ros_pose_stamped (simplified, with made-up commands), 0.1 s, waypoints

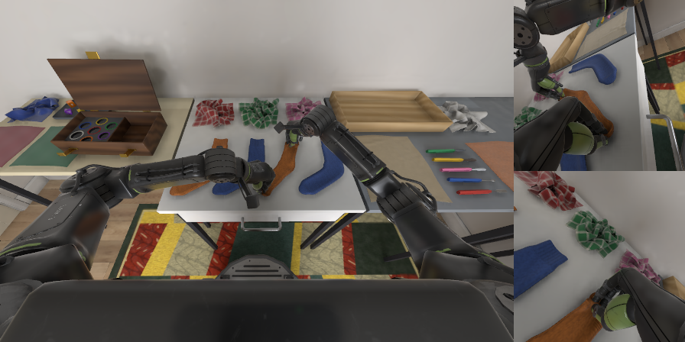R 570 -134 795, 0 0 -100, 99 16 0, 0, tips 16 43 122, 20 56 125, 4 55 124, -12 52 122, -28 54 109. L 364 -18 796, 1 0 -100, -55 84 -1, 0, tips 14 -39 126, 19 -52 126, 3 -50 125, -13 -47 122, -28 -49 110. Base. Head 0 55. Camera 93 0 1292, 57 0 -82, 0 -100 0
right_pose: {position: {x: 0.5704, y: -0.1345, z: 0.7950}, orientation: {x: -0.647, y: -0.762, z: -0.002, w: 0.001}}
right_gripper: {position: 0.0000}
right_thumb: {thumb_x: 0.0159, thumb_y: 0.0427, thumb_z: 0.1220}
right_index: {index_x: 0.0203, index_y: 0.0557, index_z: 0.1247}
right_middle: {middle_x: 0.0041, middle_y: 0.0549, middle_z: 0.1237}
right_ring: {ring_x: -0.0123, ring_y: 0.0521, ring_z: 0.1217}
right_little: {little_x: -0.0277, little_y: 0.0541, little_z: 0.1095}
left_pose: {position: {x: 0.3641, y: -0.0181, z: 0.7958}, orientation: {x: -0.285, y: 0.958, z: -0.003, w: 0.003}}
left_gripper: {position: 0.0000}
left_thumb: {thumb_x: 0.0143, thumb_y: -0.0387, thumb_z: 0.1257}
left_index: {index_x: 0.0194, index_y: -0.0520, index_z: 0.1260}
left_middle: {middle_x: 0.0034, middle_y: -0.0501, middle_z: 0.1249}
left_ring: {ring_x: -0.0125, ring_y: -0.0468, ring_z: 0.1220}
left_little: {little_x: -0.0280, little_y: -0.0492, little_z: 0.1096}
base: {forward: 0.0000, left: 0.0000, turn_left: 0.000}
head: {pan: -0.002, tilt: 0.961}

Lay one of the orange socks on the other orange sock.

right_pose: {position: {x: 0.5703, y: -0.1358, z: 0.8013}, orientation: {x: -0.642, y: -0.767, z: 0.000, w: 0.001}}
right_gripper: {position: 0.0008}
right_thumb: {thumb_x: 0.0163, thumb_y: 0.0525, thumb_z: 0.1179}
right_index: {index_x: 0.0200, index_y: 0.0477, index_z: 0.1217}
right_middle: {middle_x: 0.0042, middle_y: 0.0534, middle_z: 0.1230}
right_ring: {ring_x: -0.0123, ring_y: 0.0516, ring_z: 0.1217}
right_little: {little_x: -0.0276, little_y: 0.0540, little_z: 0.1095}
left_pose: {position: {x: 0.3642, y: -0.0172, z: 0.8019}, orientation: {x: -0.291, y: 0.957, z: -0.001, w: 0.004}}
left_thumb: {thumb_x: 0.0172, thumb_y: -0.0621, thumb_z: 0.1170}
left_index: {index_x: 0.0199, index_y: -0.0390, index_z: 0.1215}
left_middle: {middle_x: 0.0040, middle_y: -0.0463, middle_z: 0.1231}
left_ring: {ring_x: -0.0125, ring_y: -0.0473, ring_z: 0.1220}
left_little: {little_x: -0.0279, little_y: -0.0496, little_z: 0.1096}
head: {pan: -0.004, tilt: 0.961}
